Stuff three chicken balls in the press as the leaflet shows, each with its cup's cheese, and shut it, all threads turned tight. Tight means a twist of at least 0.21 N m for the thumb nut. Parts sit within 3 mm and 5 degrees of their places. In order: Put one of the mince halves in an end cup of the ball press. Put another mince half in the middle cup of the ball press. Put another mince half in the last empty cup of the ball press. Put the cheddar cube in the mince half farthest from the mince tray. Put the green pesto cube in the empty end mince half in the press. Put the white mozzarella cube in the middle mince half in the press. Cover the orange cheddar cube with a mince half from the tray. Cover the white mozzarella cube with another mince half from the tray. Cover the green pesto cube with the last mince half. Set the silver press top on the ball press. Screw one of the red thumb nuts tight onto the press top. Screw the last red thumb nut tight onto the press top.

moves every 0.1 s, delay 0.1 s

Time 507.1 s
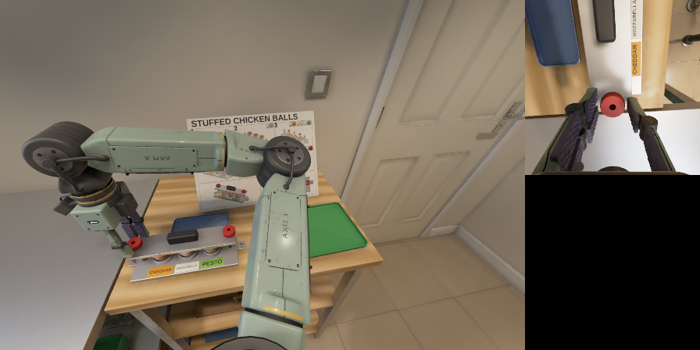C537 R425597317500600500530500405039e511555334

R500500500500440500500
R501500500500440500500e501500500
R500500500500441500500e501500500
R500500500500441500500e501497499
R500500500500441500500e500503501
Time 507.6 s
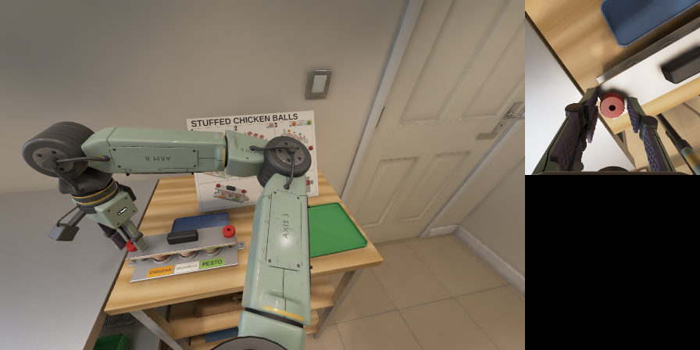C537 R425597317500600500599500486039e511555334

R500500501500441500500e501500500
R500500501500441500500e501497499
R500500500500442500500e500498499
R500500500500448500500
R500500500500456500482
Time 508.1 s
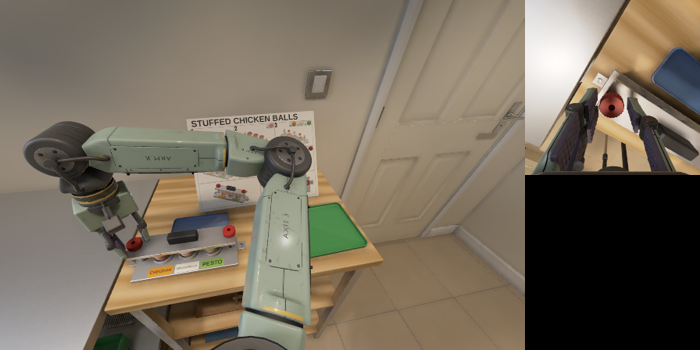C537 R425597317500600500565500576039e512555334

R500500500500473500500
hold
hold
hold
hold
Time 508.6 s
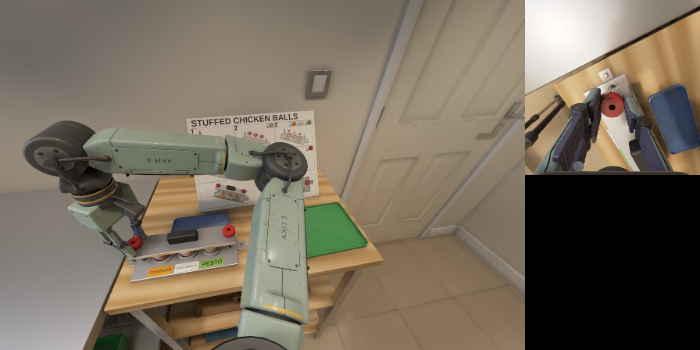C537 R425596317500600500528500596030e510559335

R500500500500500500500
hold
R500500500500503500500
R500500500500520500500
R500500501500538500500
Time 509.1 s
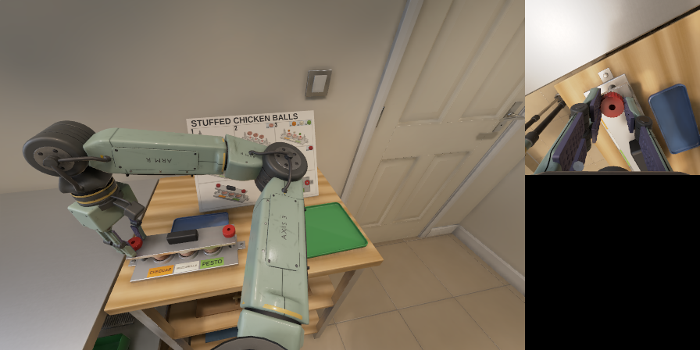C537 R425596317500600500534500594030e511557334

R500500500500550500500e506477492
R500500500500557500500
R500500500500559500500
R500500500500560500500e503488495
R500500500500559500500e501494497
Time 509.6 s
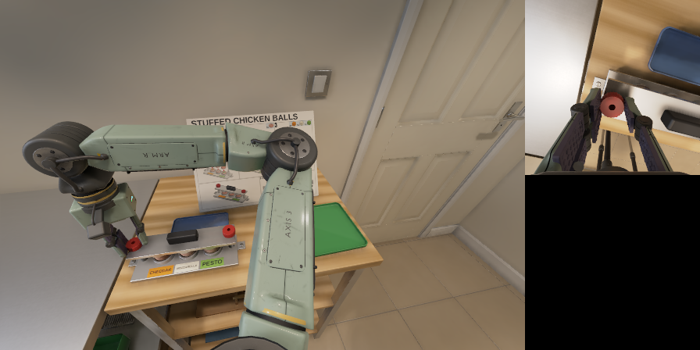C537 R425597317500600500597500523030e514547331

R500500500500559500500e500500500
R500500500500560500500e500500500
R500500500499559500500e500498499
R500500500499560500500e500502501
R500500500500559500500e500499500
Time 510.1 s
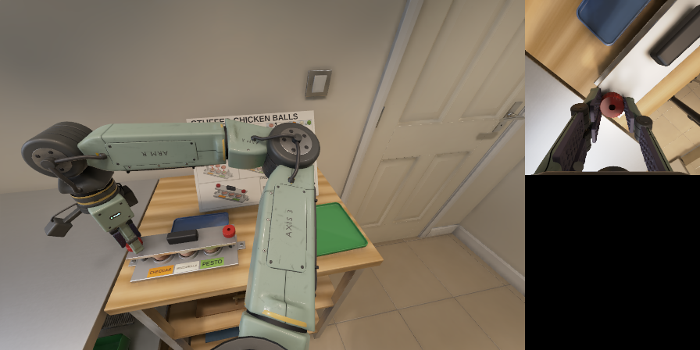C537 R425597317500600500572500430030e514546330

R500500500500559500500e499500500
R500500500500559500500e499504502
R500500501499559500500e499501500
R500500501499558500500e499501500
R500500501500560500500e500498499
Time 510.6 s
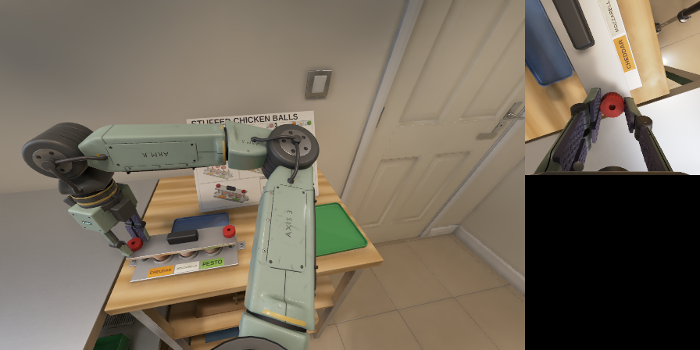C537 R425597317500600500470500405030e514547330

R500500501500560500500e499501501
R500500501500559500500e500502501
R500500501500560500500e500500500
R500500501500559500500e500501500
R500500501500558500500e501497499
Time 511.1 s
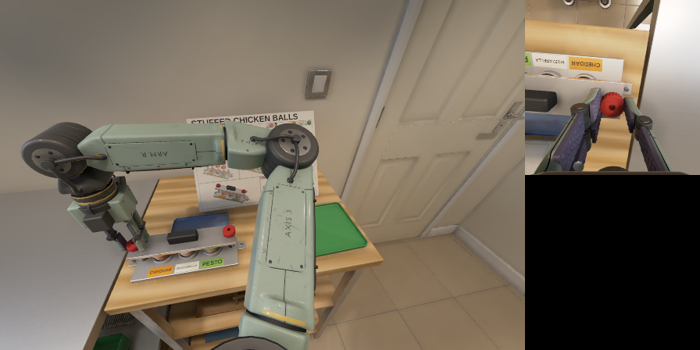C537 R425597317500600500400500496030e513547331

R500500501500554500500e500502501
R500500501500544500500e501500500
R500500500500527500500
R500500500500512500500
R499500500
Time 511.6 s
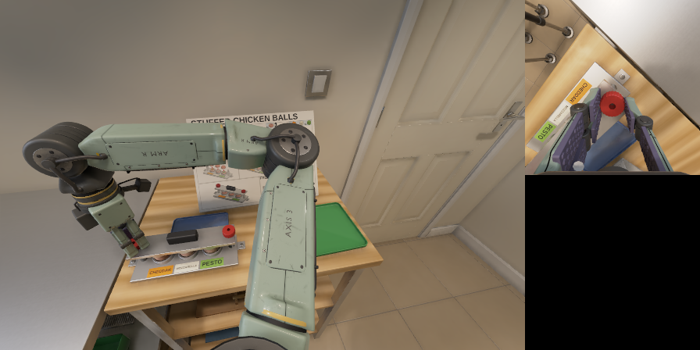C537 R425597317500600500424500565030e514546330

hold
R499500500500501500514
hold
hold
hold
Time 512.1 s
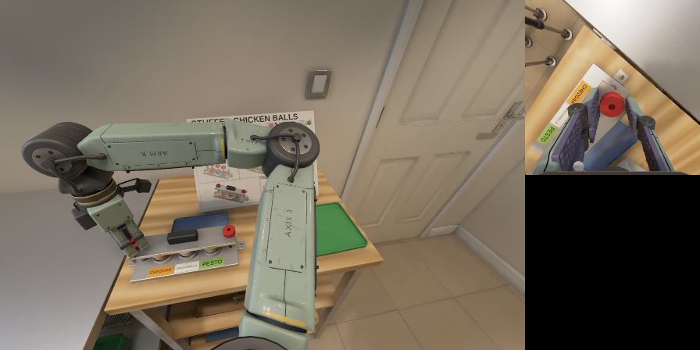C537 R425597317500600500425500566042e513546330

R500499500
R500492500
R500482499500500500536
R501470496e499490496
R502461492
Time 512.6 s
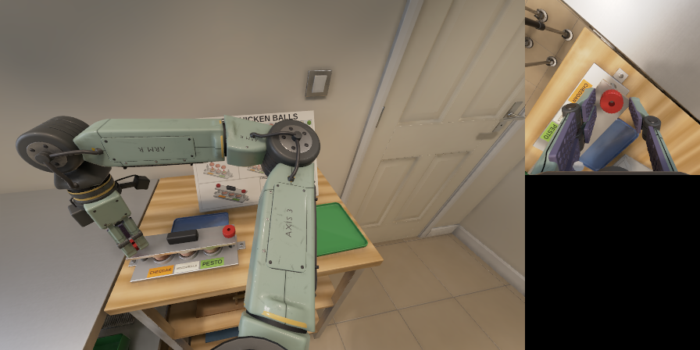C537 R425593317500600500425500566045e513544329

R503464483
R503473476
R504485475
R503494480
R502499490
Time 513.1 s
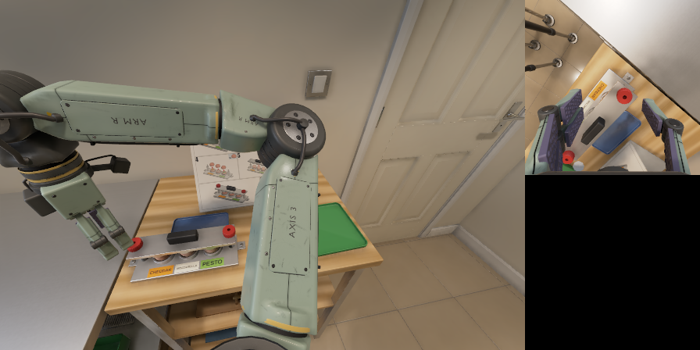C537 R426577307500600501425500566080e513535325

R501500497
hold
hold
hold
hold
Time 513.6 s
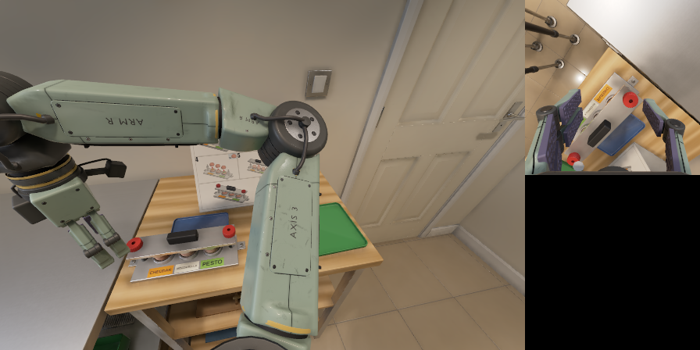C537 R427577305500600500425500566080e513535325

hold
hold
hold
hold
hold
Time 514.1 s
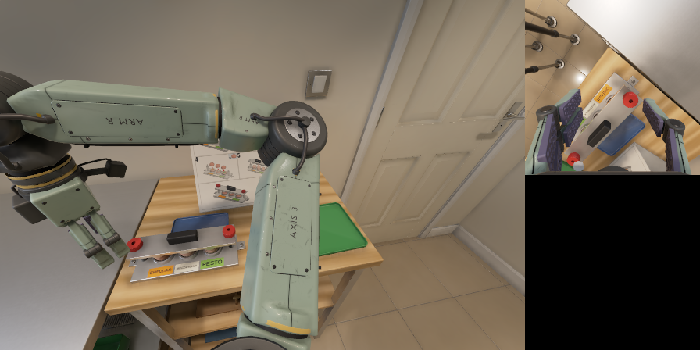C537 R427577305500600500425500566080e513535325

done
